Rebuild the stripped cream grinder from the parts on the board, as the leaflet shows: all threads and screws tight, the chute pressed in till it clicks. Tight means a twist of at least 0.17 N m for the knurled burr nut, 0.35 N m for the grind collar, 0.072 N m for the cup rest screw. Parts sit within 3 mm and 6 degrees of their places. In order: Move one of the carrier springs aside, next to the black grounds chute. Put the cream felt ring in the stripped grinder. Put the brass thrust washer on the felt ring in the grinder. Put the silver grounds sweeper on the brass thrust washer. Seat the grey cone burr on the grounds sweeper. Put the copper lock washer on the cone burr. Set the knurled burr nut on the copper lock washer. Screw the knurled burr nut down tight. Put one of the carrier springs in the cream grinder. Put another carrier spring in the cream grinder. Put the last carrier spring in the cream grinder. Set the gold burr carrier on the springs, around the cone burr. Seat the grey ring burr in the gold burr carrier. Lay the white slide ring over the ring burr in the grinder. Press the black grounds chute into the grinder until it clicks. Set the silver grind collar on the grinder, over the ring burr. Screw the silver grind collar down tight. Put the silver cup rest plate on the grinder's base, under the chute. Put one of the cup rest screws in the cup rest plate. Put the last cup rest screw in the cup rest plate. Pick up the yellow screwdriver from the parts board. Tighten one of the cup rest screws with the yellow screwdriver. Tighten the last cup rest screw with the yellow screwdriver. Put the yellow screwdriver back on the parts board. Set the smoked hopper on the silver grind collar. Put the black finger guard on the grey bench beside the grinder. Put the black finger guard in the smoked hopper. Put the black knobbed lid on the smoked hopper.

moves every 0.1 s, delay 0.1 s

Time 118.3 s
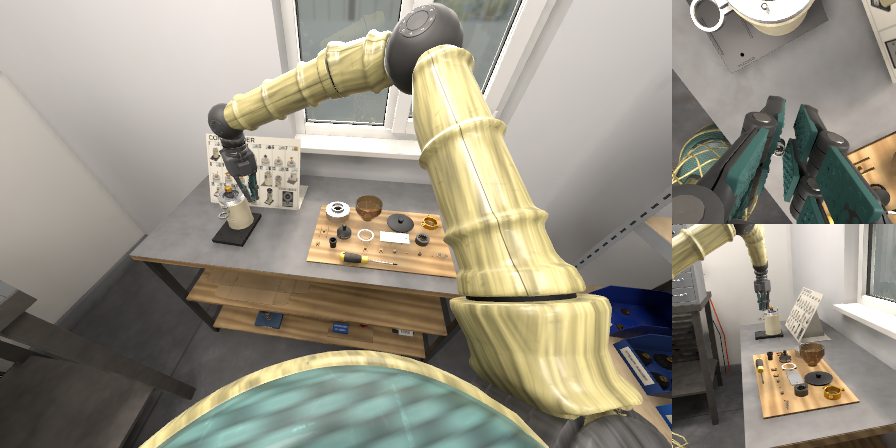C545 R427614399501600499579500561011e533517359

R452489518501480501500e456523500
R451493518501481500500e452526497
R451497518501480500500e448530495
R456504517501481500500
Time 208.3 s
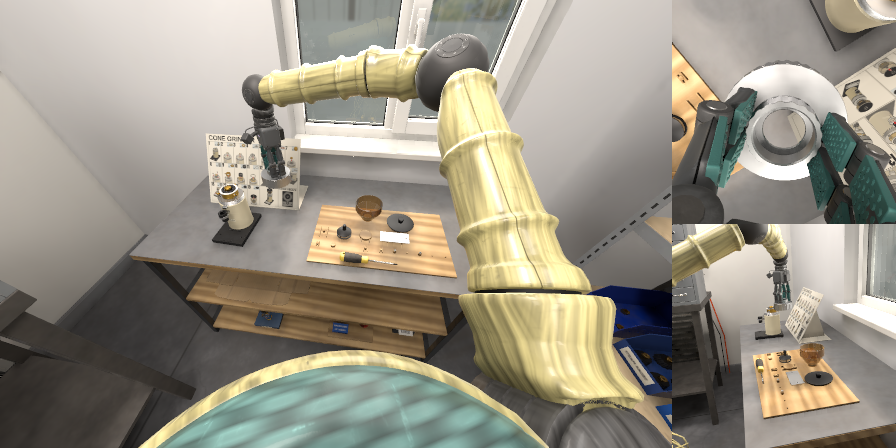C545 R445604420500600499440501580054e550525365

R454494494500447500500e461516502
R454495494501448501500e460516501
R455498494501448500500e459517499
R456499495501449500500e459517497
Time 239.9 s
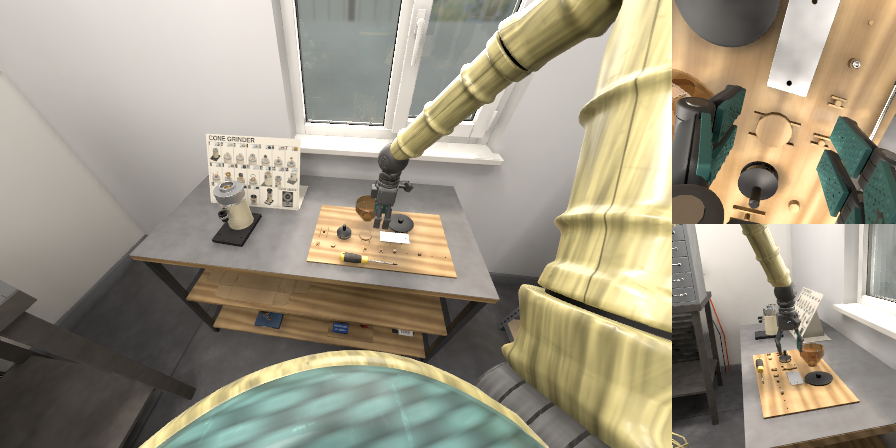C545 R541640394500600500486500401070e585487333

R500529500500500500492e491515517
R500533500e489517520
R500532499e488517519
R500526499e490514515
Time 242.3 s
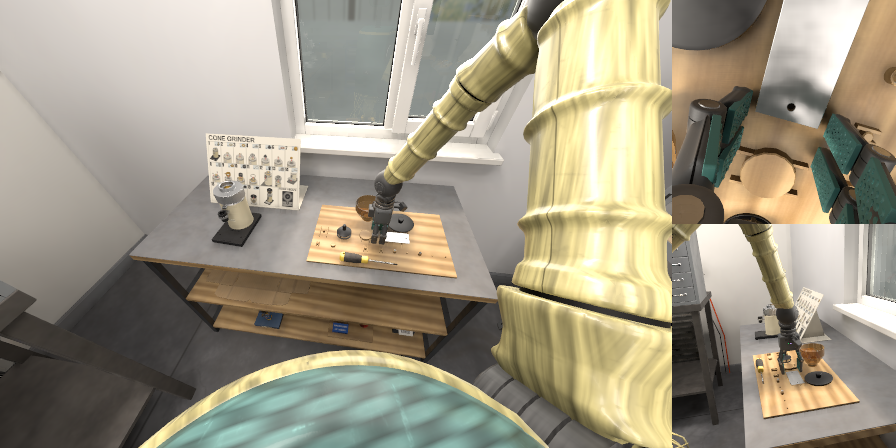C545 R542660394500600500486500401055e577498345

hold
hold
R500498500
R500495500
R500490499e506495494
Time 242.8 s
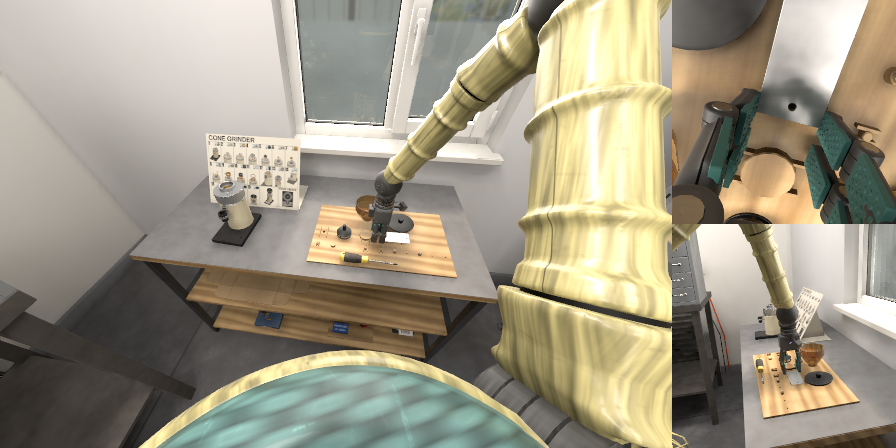C545 R542660394500600500486500401049e578497345

R500485499e508492491
R499484500e507491491
R499487500e504493494
R499493500e502496496
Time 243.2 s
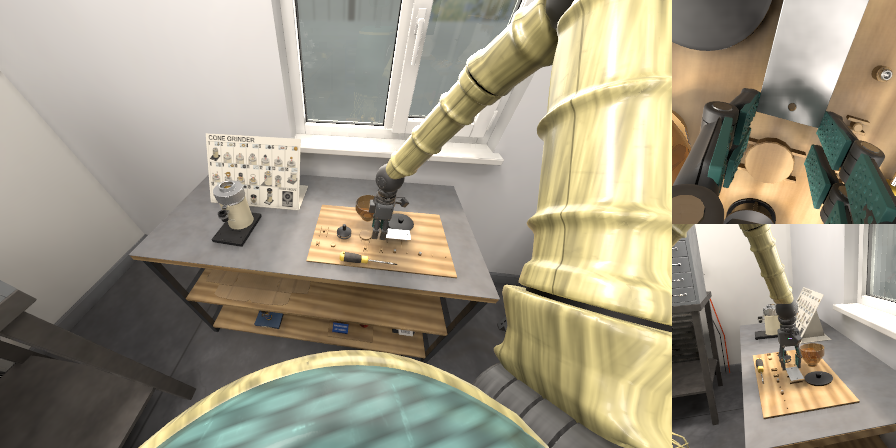C545 R542654394500600500486500401049e580495342

Re501499499
R500499500
R500499500
hold
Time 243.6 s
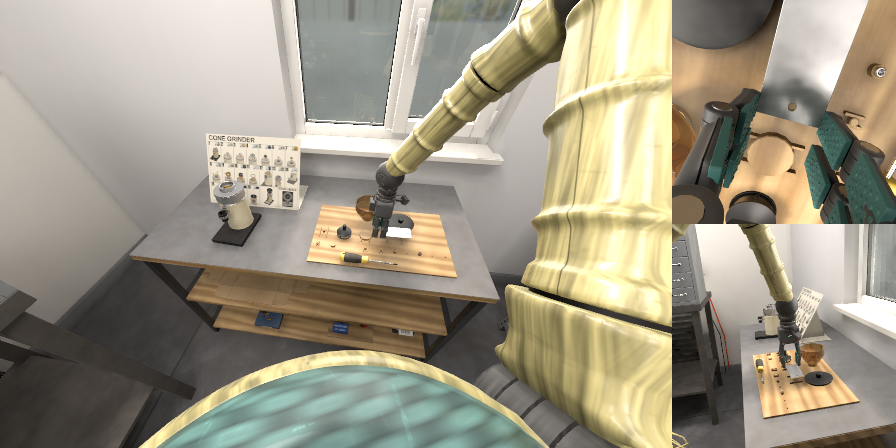C545 R542653394500600500486500401049e581494341

R499496499
R497490499
R495479499
R492466499e507483482
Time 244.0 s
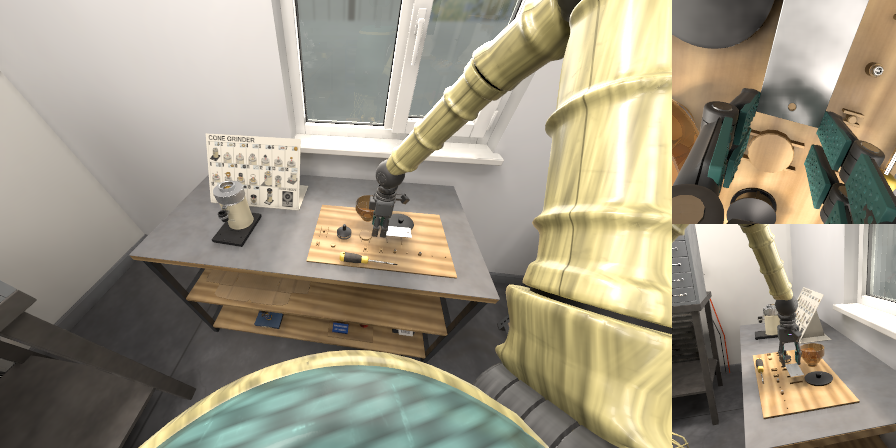C545 R541651393500600500486500401049e581492340

R483458499500495500500e508482480
R473459499500488500500e504486484
R461469499500477499500e501495494
R451483499499464499500
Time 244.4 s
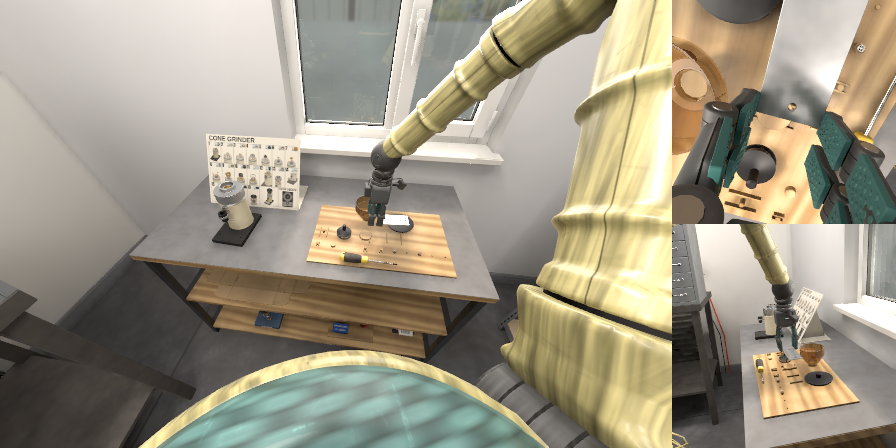C545 R534635393500600500494500400049e583485332

R446494499499457500500
R445499499499457501500e491519521
R445500498499457500500e489521523
R445500498500457500500e485521523
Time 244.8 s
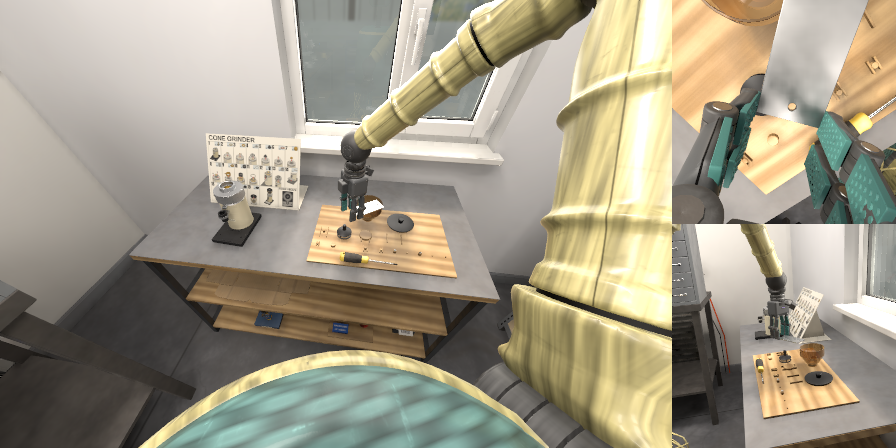C545 R509630393501600499558498419049e578492340

R445501498500457500500e481520522
R444501498500457500500e477521522
R445503497500456500500e474522521
R445506496500455500500e472524521
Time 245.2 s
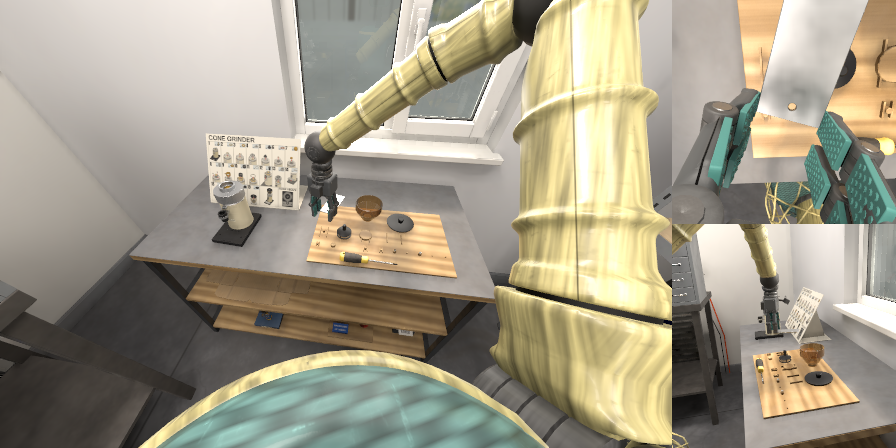C545 R488631392502600499593497463049e571499348

R446509495500456500500e469525520
R447511495500457500500e467525519
R447515494500457500500e465527518
R448518492501457500500e464528516
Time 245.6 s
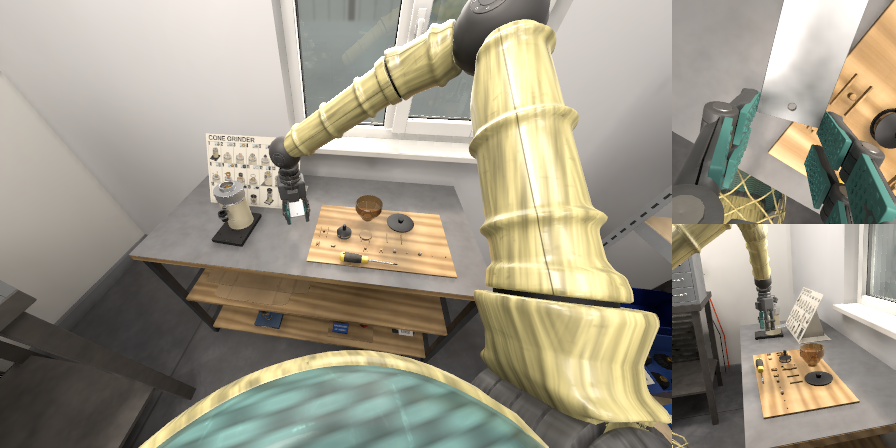C545 R462635390503600499593497537049e553513359

R450521491501457500500e464529514
R451522491501457500500e463529512
R452521493501459500500e464529510
R455520495501461500500e467529508
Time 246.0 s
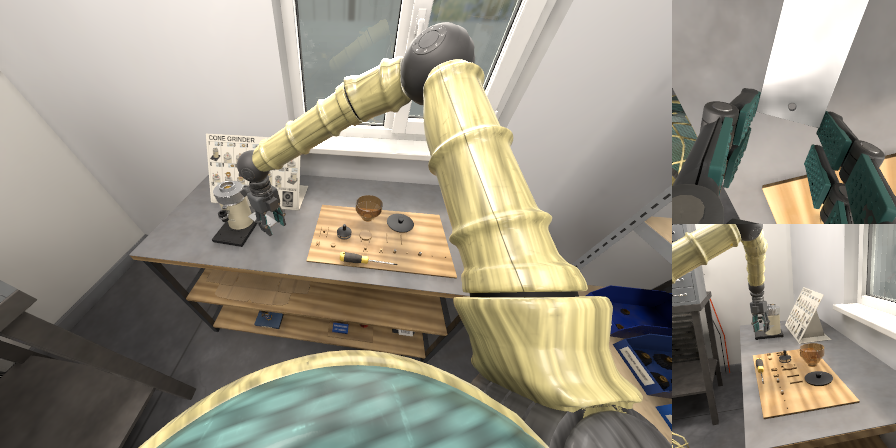C545 R440644387504600502552497586049e537526364

R459517499501470501500e469526505
R465514504501486501500e471520502
R470511509e473518501
R471510511e474517500
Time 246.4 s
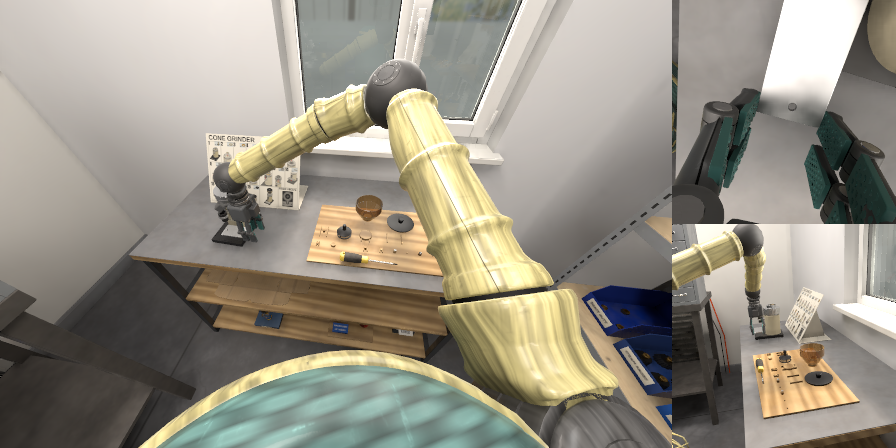C545 R425650387503600503519497598049e527534366

R477511510e478515499
R486512507e485513500
R495510503
R499504501
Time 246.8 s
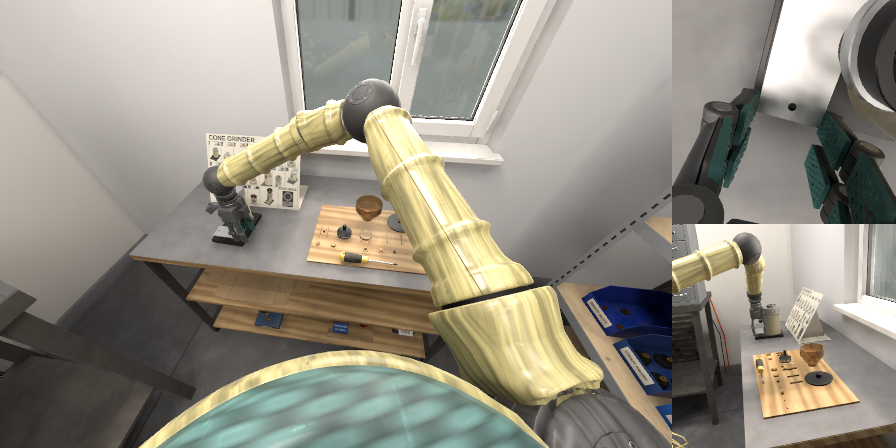C545 R415655391503600503519497598049e518541366

hold
hold
R499503500
R498506501499501499500
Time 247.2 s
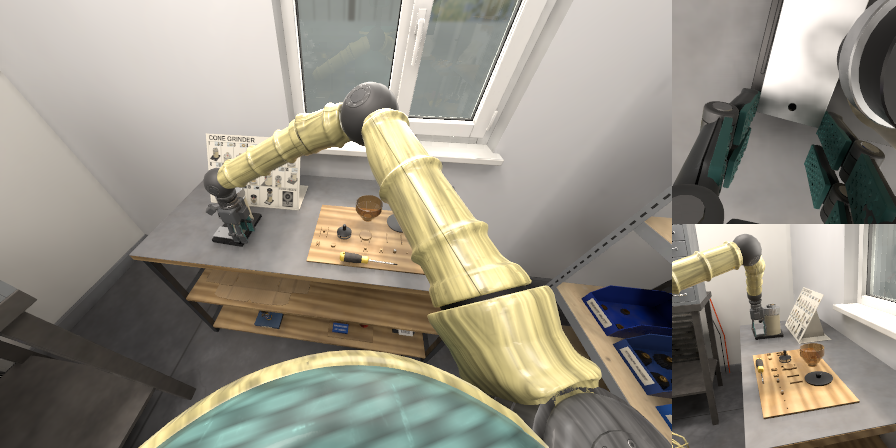C545 R415656391502600504520496598049e517542366

R498507500
R499505500
R500502500
hold
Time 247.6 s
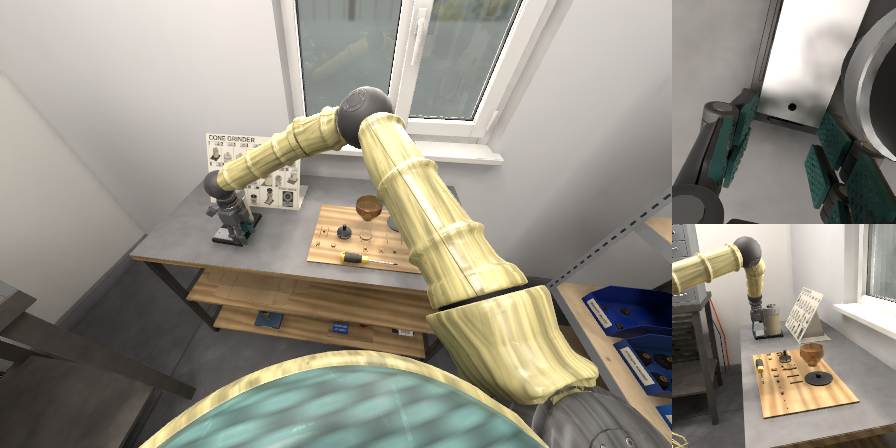C545 R414659391503600502520497598049e516544366

hold
hold
R501500499
hold
R502500498
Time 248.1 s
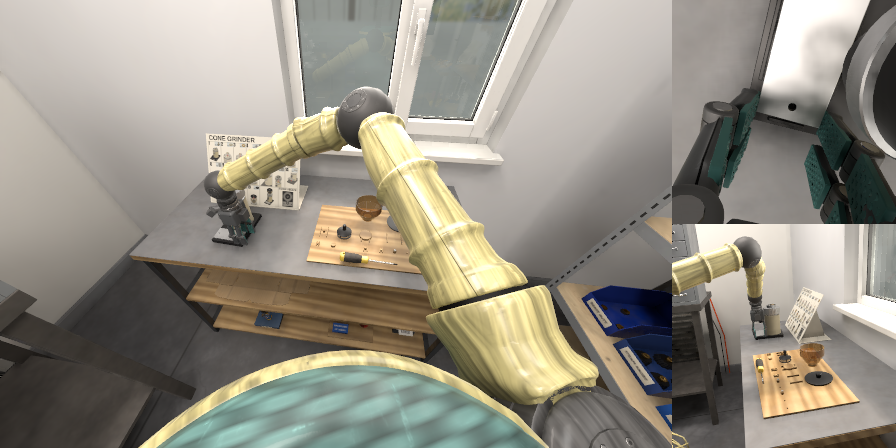C545 R414659391503600502520497598049e516544366

R501500499499500500500
R500500500498500500500
R500500500498499500500
hold
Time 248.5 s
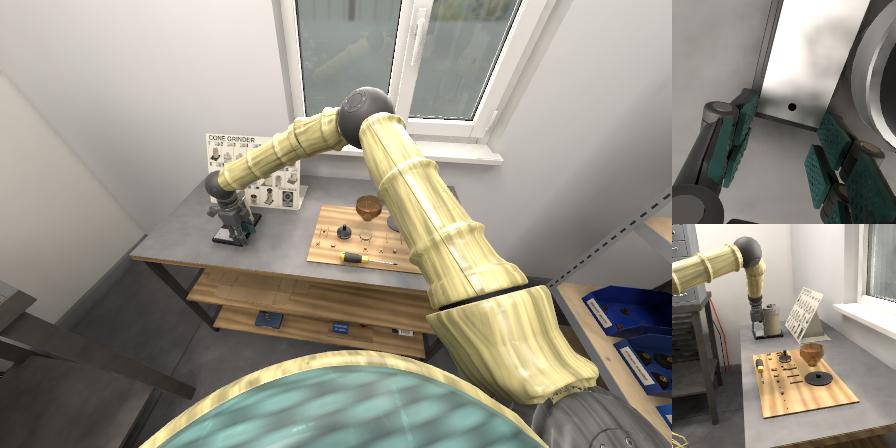C545 R414659391503600501521498598049e516544366

hold
R500500499500500500510
R500500499500500500506
hold
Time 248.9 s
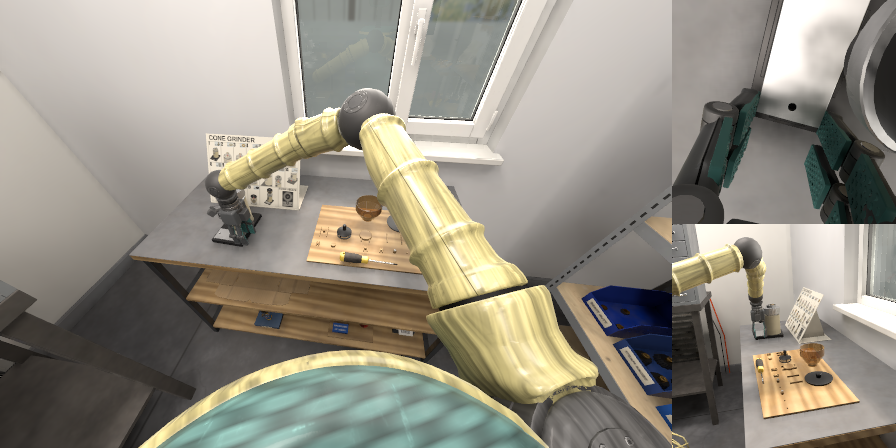C545 R414659391503600500520499598051e516544366

hold
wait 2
R500493499
R503486497
R513481488e518483500
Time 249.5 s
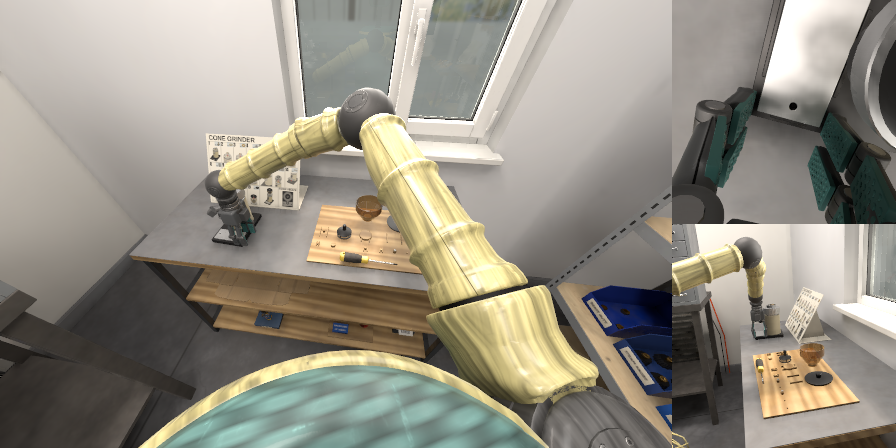C545 R415657390503600500520499598056e517542366

R525480479500501500500e528477500
R536480477500504501500e536472499
R543480480499508500500e540470497
R549481487499513500500e543471496
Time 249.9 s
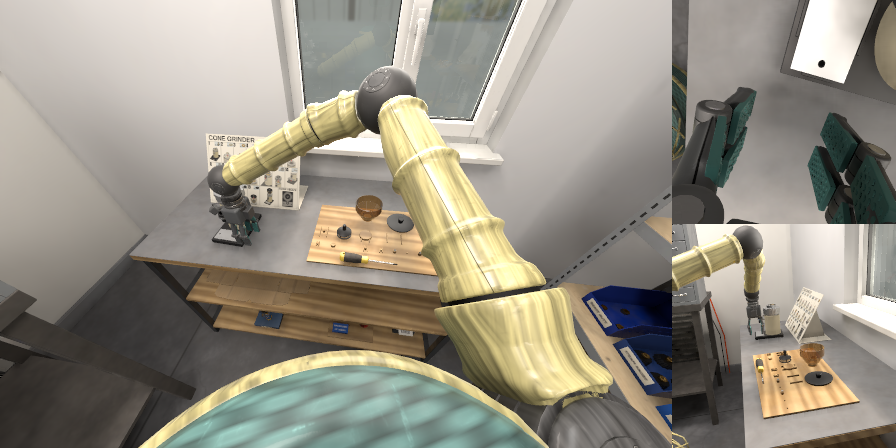C545 R424650383502600501523498597056e527534366

R551483493499517500497e545474495
R552488496499518500497e545477494
R552492496499518500500e543480493
R553496496499519500500e543483492
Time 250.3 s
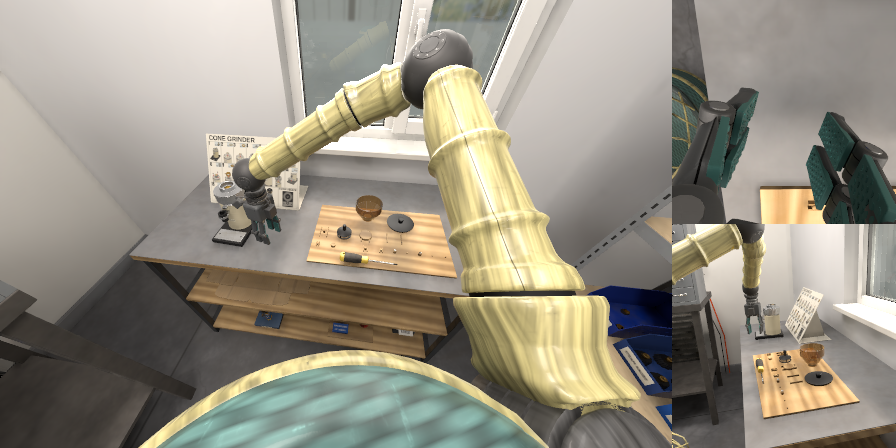C545 R448643379501600500547499588053e551520362

R553498496499519500500e543485491
R555499496500519499500e543487489
R556500496500519499497e544487488
R556500496499519500500e544488486
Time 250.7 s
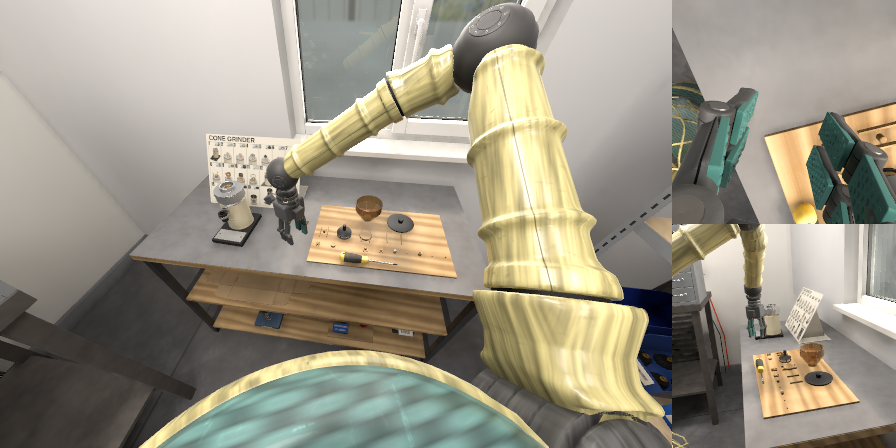C545 R468641377501600500567499574053e565515359

R555500496499519500500e544489484
R555500496500520500500e544491483
R556500496500520499500e544492481
R555500496500519499500e543493480
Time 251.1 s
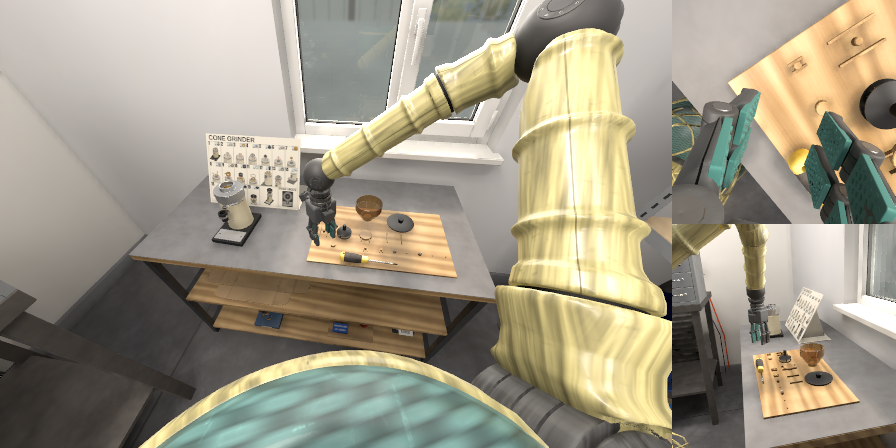C545 R493642375500600500586500551050e585510352

R555501496500519499500e544495478
R555500496500519500500e544496476
R555500496500519500497e545498474
R555500496500519499500e544500473
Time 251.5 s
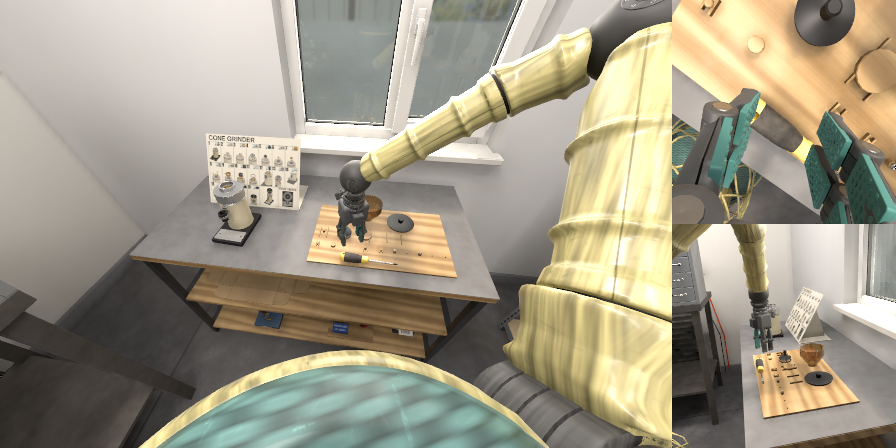C545 R520642373499600500598501521050e610508339

R554501496500519499500e542502472
R550505497500519499500e537503474
R546510497500517499500e531506478
R540518498500511499500e524510486
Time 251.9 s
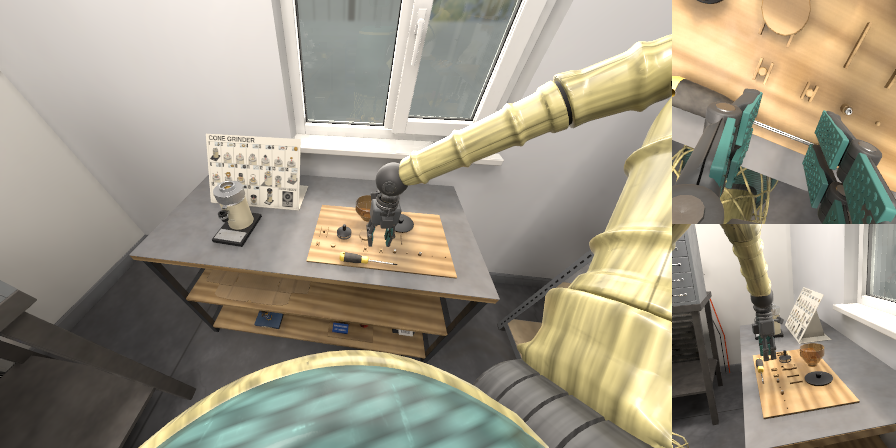C545 R539643372499600500600501496047e624509330

R533523498e518512493
R522521499500501499500e510510499
R512515499e504507501
R505507499
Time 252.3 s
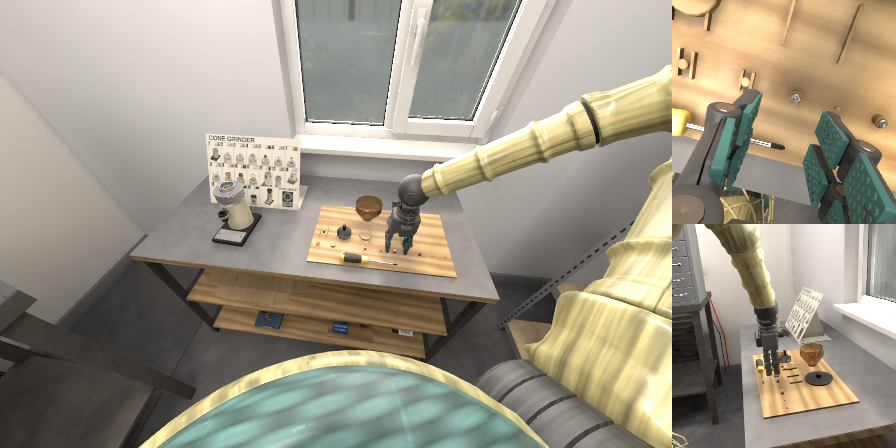C545 R554651371499600500599501486047e633515325

hold
hold
hold
R498505501500500500479
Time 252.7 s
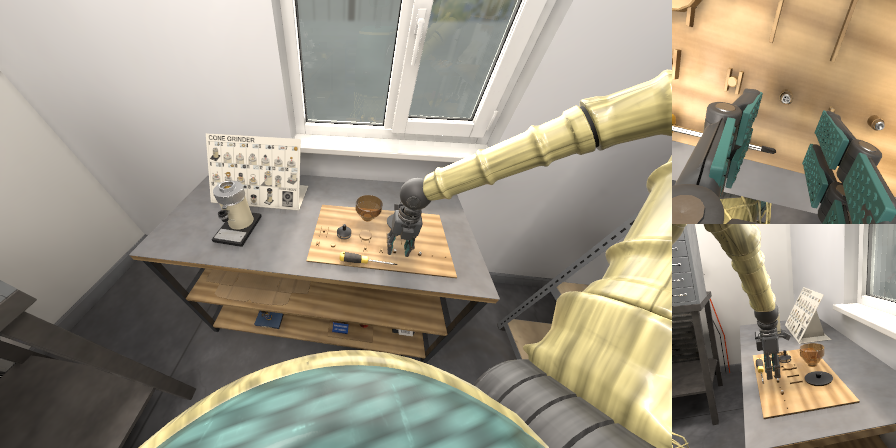C545 R555653370500600500599500486047e634515325

R497510501500500500474
R497513501
R498513500
R499509500
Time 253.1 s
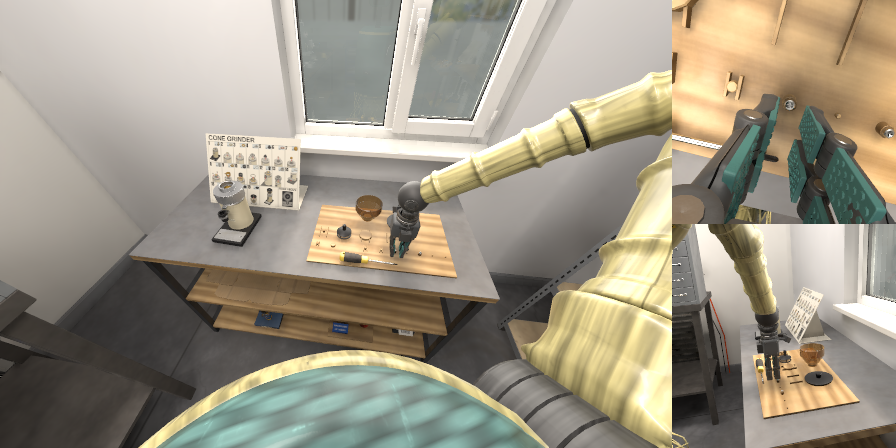C545 R554657371500600500599500486021e631516328

R500505500
Re502503501
hold
hold
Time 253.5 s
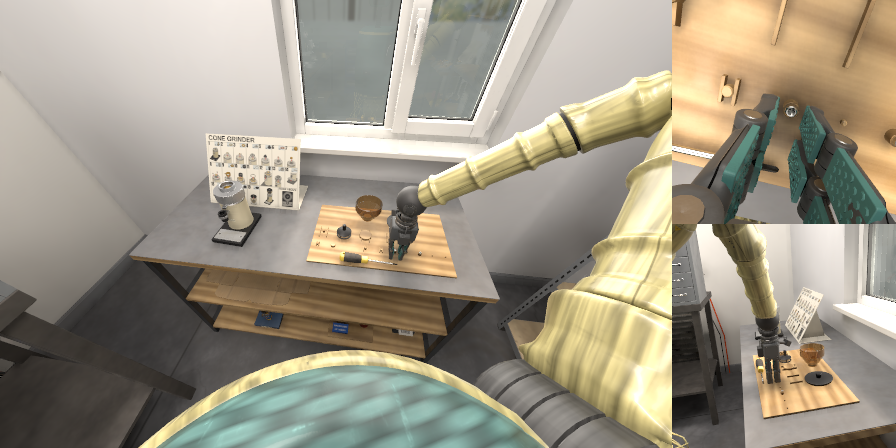C545 R554660371500600500599500486021e630517330

hold
R500500500500500500487
hold
hold
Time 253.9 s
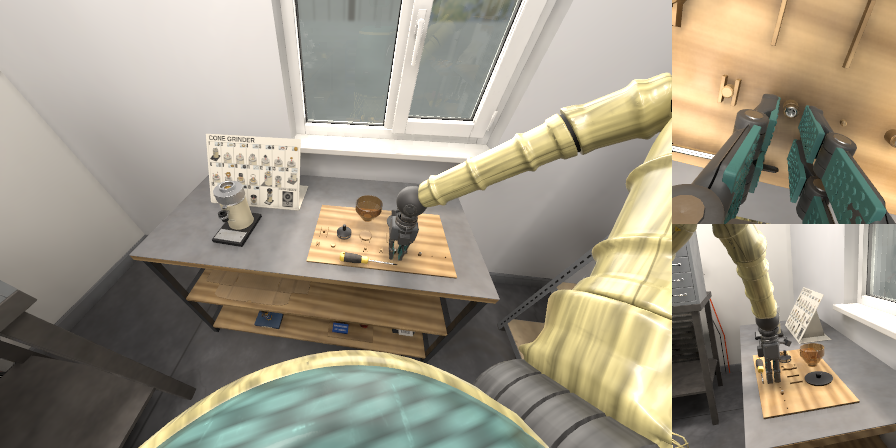C545 R554660371500600500599500486013e631518330

hold
R499498499
R499495499500500500497
R500490500500500500506
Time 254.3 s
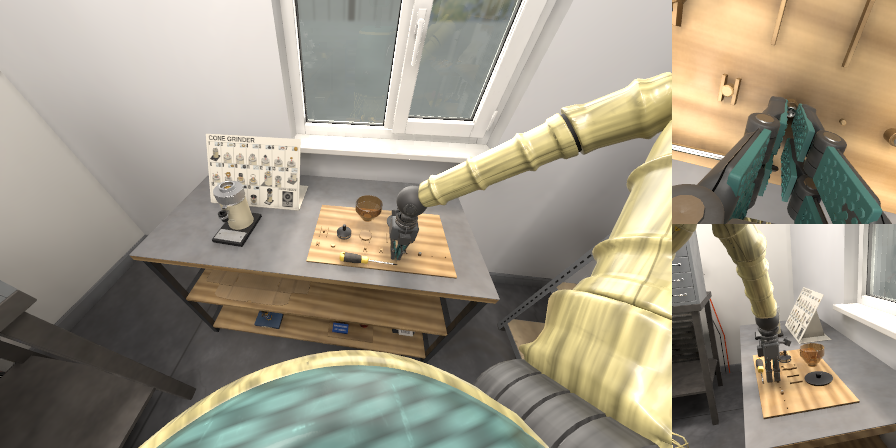C545 R554659371500600500599501486008e631518330

R500485500
R499484499e503495492
R499487500e504497493
R500493500e502498496
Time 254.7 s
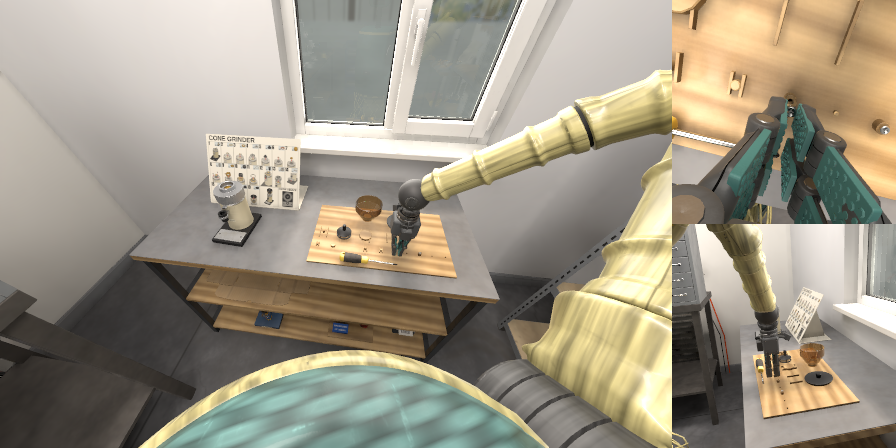C545 R554653371499600500599501486008e632515327

Re500499499
hold
R499500499
hold
R498496500
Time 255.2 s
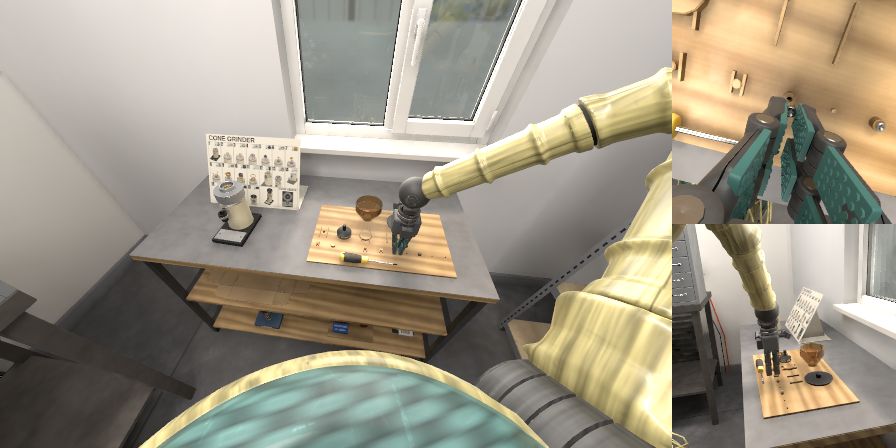C545 R554652371500600500599501486008e633515326

R496490501
R490482501e497491496
R481472502e492488498
R469471504500501499500e481484505
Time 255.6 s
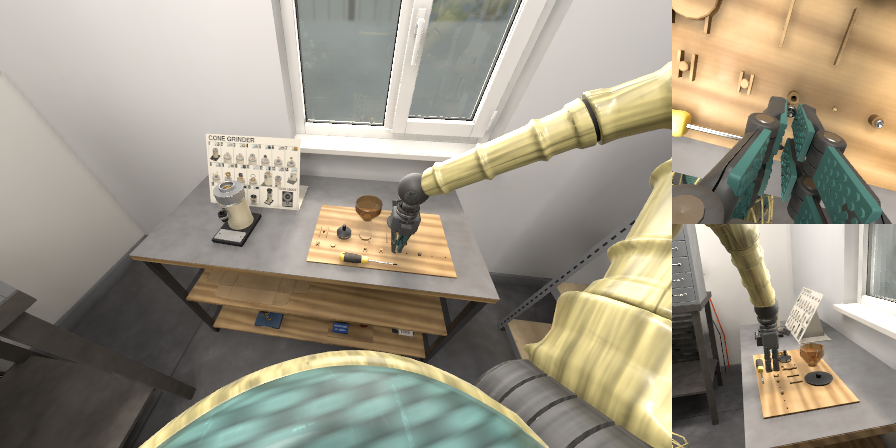C545 R551647371499600500599501486008e631511324

R457477507500504500500e467483516
R450488509499506500500e456485524
R447495509499507500500e452489527
R446499508500507501500e451493527
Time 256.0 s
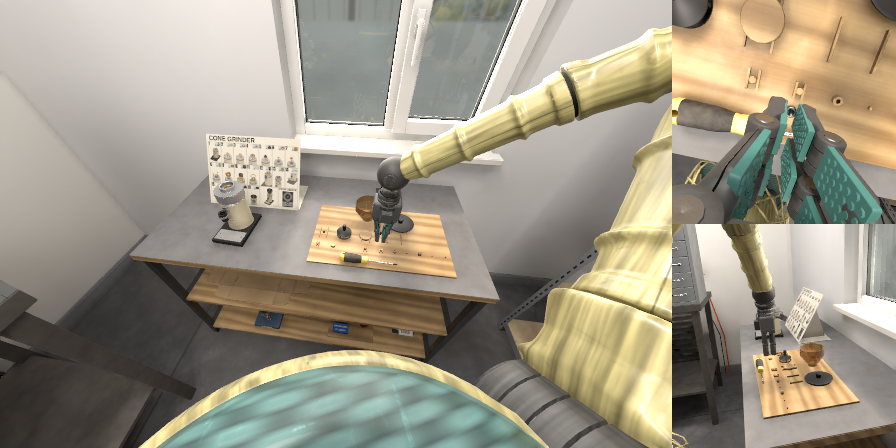C545 R533638375501600500598499480008e613504334

R445499509501506501500e451494525
R446500509500506501500e451497523
R446500509500506501500e451499520
R446500509500506501500e452500518
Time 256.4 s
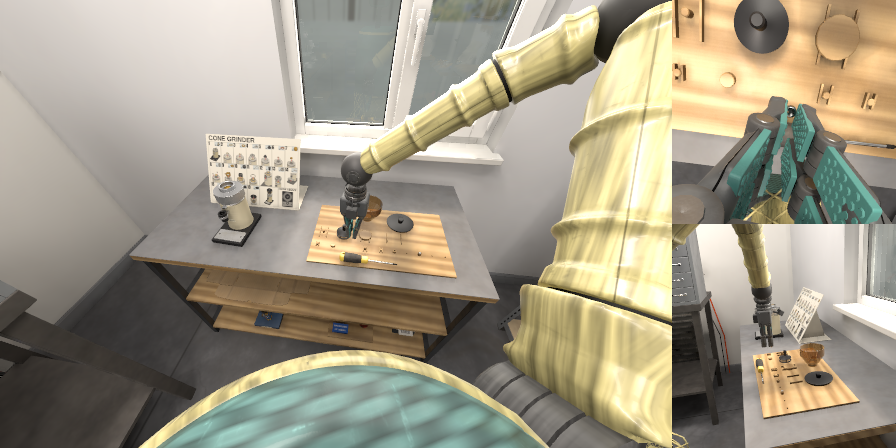C545 R510638379501600500596499470008e591502344

R446500509500506501500e452501516
R445500510501506501500e453503515
R446500510501506501500e454504513
R447500509500507501500e454505511
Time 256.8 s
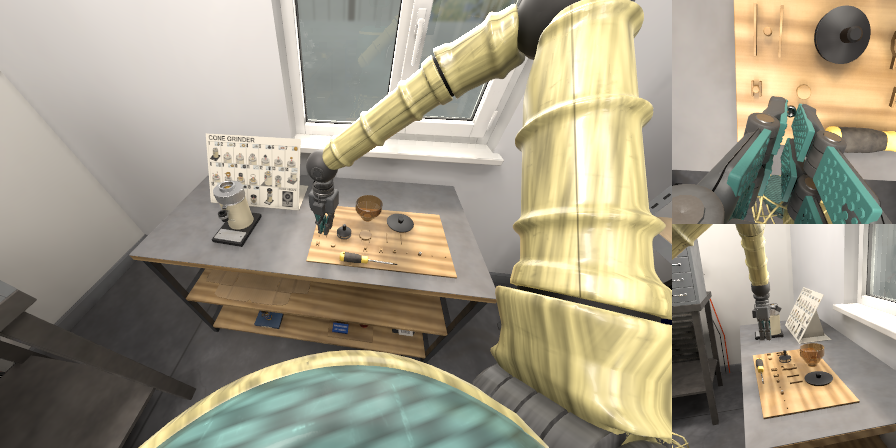C545 R489638382501600500593499463008e575502350

R447499509500507501500e454507509
R446499509501506501500e455508508
R446500509501506501500e455510507
R446501508500506501500e454511505
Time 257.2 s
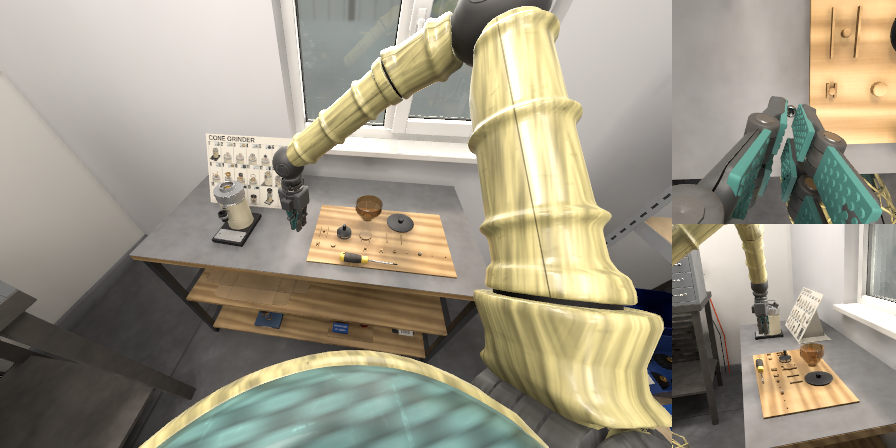C545 R466638386501600500589499454008e554505354

R446501507500507500500e454511503
R446502501501507500500e454511501
R447503495501507501500e455509498
R450506485501507501500e455507494
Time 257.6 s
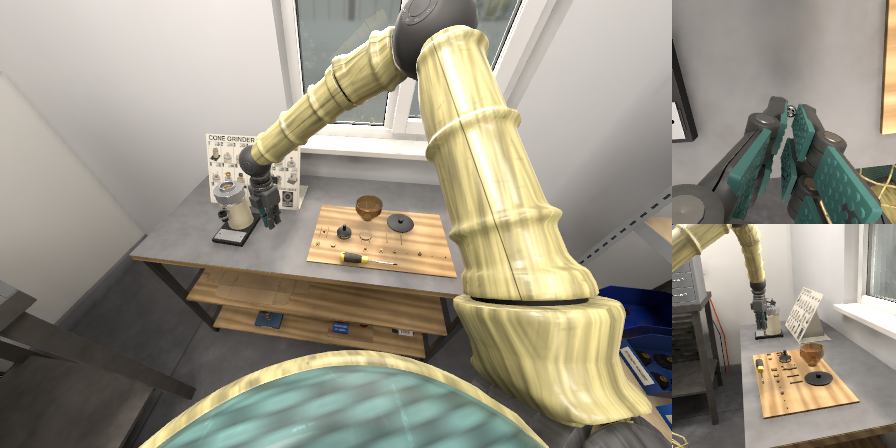C545 R439639388501600500583499444008e529512355

R456508475500507501500e458504491
R458510468500507500500e459503489
R459510467500506500500e460503488
R457511473500506501500e459507488
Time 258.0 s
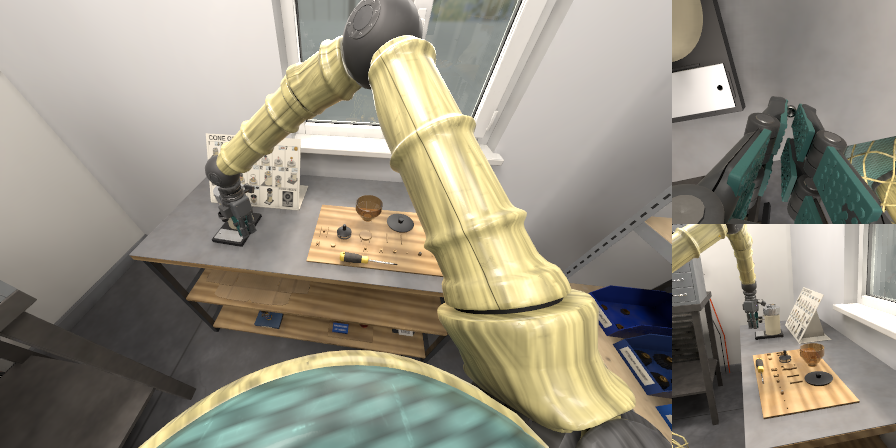C545 R422642379501600500578499437008e515513352

R452509484500507501500e460514489
R448506495500507500500e459521491
R447504505500506500500e461526493
R448503510500506501500e463528493
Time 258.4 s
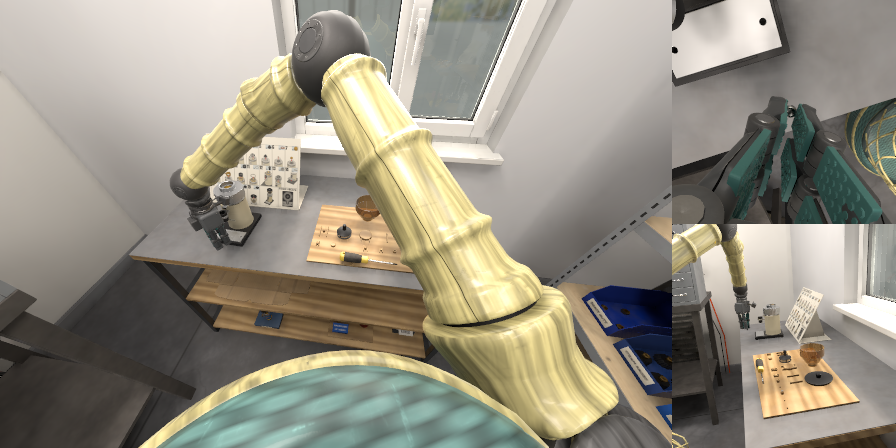C545 R398646372501600499570499429008e492522347

R450503513501506501500e464531492
R458503517501506501500e469531494
R471505520501504501500e479527497
R484505524501502501500e488522500
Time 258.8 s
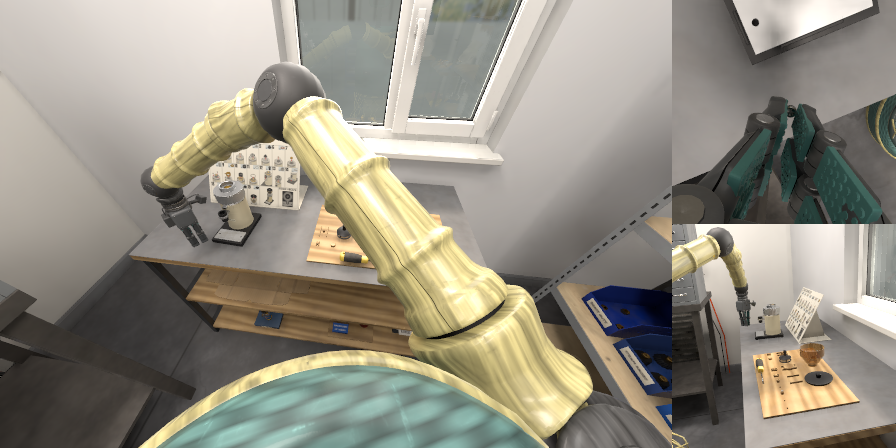C545 R380647377501600499564499423008e481533345

R493505526e493521503
R499505527e498518505
R502506526e500517506
R504506526
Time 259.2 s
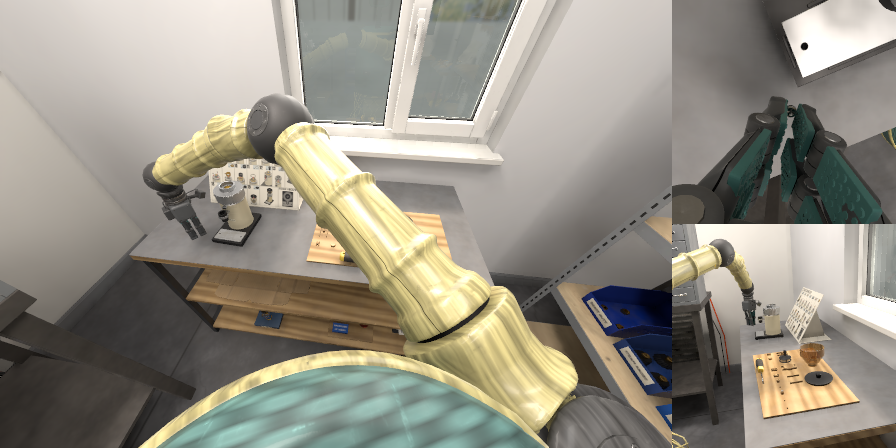C545 R375650388500600499563499422008e477542346

R504506526
R504505524
R503504519
R502502511
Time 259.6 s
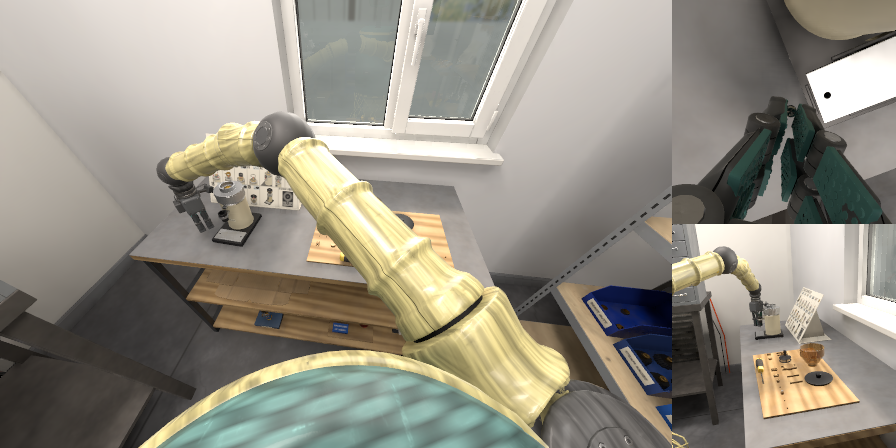C545 R377652399500600499563499422008e477550348

R501500505
hold
R500500499
hold
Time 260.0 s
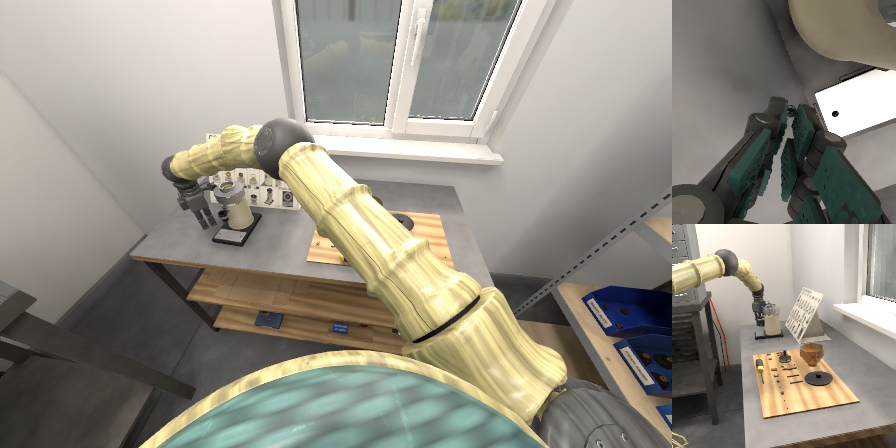C545 R377653402500600500563500422008e477552348

R501500498
R503500495
R506500490
R510500485e511483503
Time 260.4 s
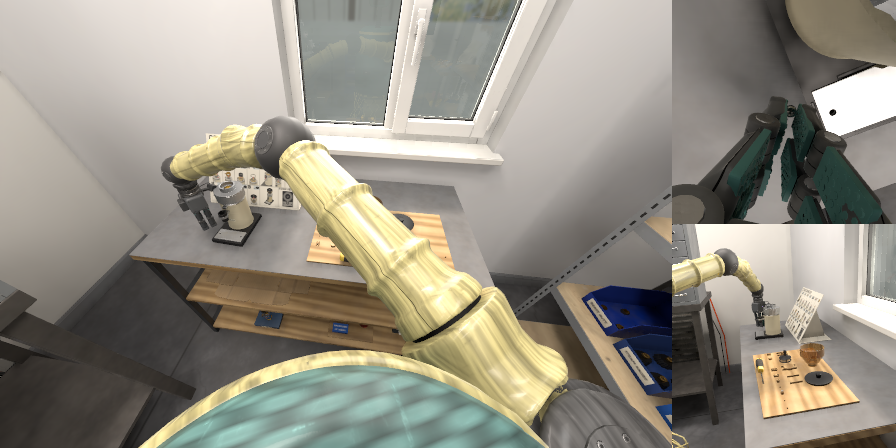C545 R378653401500600500563500422008e477551348

R511501483e512483503
R510501485e511485502
R508503489e506492502
R505505496e503499502
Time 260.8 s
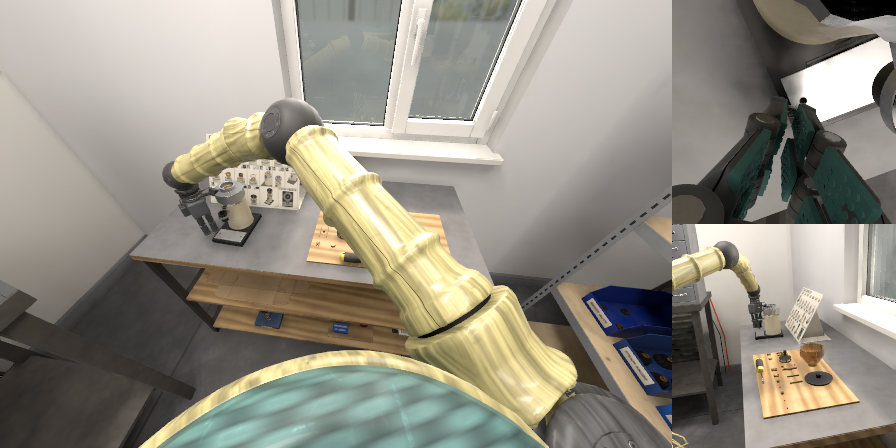C545 R382654394500600500563500422008e481543349

R503505500e501503502
R502504502
R501502501
R501501501
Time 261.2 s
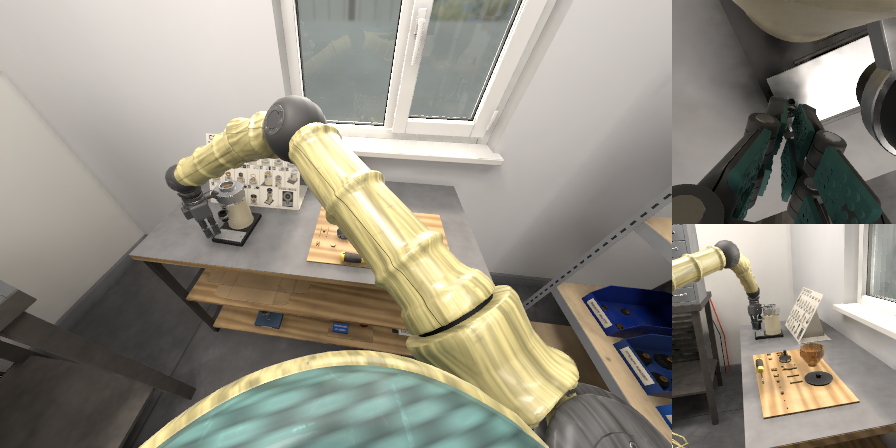C545 R384656393500600500563500422008e483543350

R501502500
R500503500
R500503500
R500503500
